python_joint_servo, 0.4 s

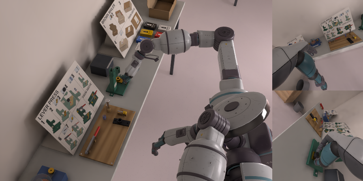R joints 106 96 -75 104 126 -46 -84, 649 -569 32, 44 -8 -89, 37 92 10, 13, tips 16 34 154, 24 79 154, 9 56 78. L joints 161 45 -63 141 110 -107 99, 391 88 346, 0 0 -100, -100 0 0, 119, tips 21 14 152, 30 -130 154, 6 -130 154. Torso joints 278. Base. Camera 497 734 1460, 4 -65 -76, -100 -6 -1
right.servo_j([1.849, 1.681, -1.311, 1.813, 2.193, -0.796, -1.461])
right.gripper.move(0.013)
right.move_thumb(0.016, 0.034, 0.154)
right.move_index(0.024, 0.079, 0.154)
right.move_middle(0.009, 0.056, 0.078)
left.servo_j([2.815, 0.789, -1.099, 2.468, 1.916, -1.864, 1.726])
left.gripper.move(0.119)
left.move_thumb(0.021, 0.014, 0.152)
left.move_index(0.030, -0.130, 0.154)
left.move_middle(0.006, -0.130, 0.154)
torso.move(0.278)
base.move(0.000, 0.000, 0.000)

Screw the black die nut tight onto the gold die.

right.servo_j([1.849, 1.680, -1.311, 1.811, 2.193, -0.794, -1.460])
right.gripper.move(0.023)
right.move_thumb(0.020, 0.028, 0.153)
right.move_index(0.022, 0.088, 0.154)
right.move_middle(0.009, 0.054, 0.086)
